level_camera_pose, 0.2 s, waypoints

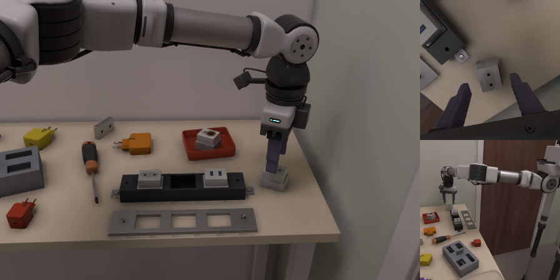R 132 409 603, 0 100 1, 38 -1 92, 56. Base. Camera 474, 1 53 85, 100 -2 0
R533602401500600501538499592056 B500500500

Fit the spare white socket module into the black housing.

R533607401501600501539499592056
